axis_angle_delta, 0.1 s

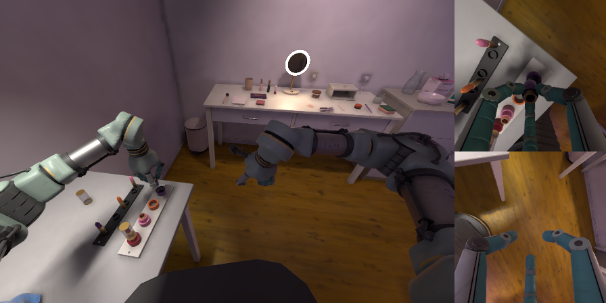R 490 -142 150, 39 7 -92, 43 -90 11, 49, tips 0 -33 146, 28 16 146, -28 17 146. L 572 208 94, 9 -1 -100, 77 -64 7, 19, tips 0 18 145, 15 -9 145, -15 -9 145. Base. Camera 112 -11 586, 77 -10 -64, -13 -99 0

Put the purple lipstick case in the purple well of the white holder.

right position: 0.0 0.0 0.0; gripper: 4.9; thumb: 0.0 0.0 0.0; index: 0.1 0.0 0.0; middle: -0.1 0.0 0.0
left position: 0.4 -1.1 -1.9; rotation: 0.02 1.00 0.00 4.6; gripper: 1.9; thumb: 0.0 -2.7 -1.7; index: -3.4 2.0 -2.7; middle: 3.4 2.0 -2.7
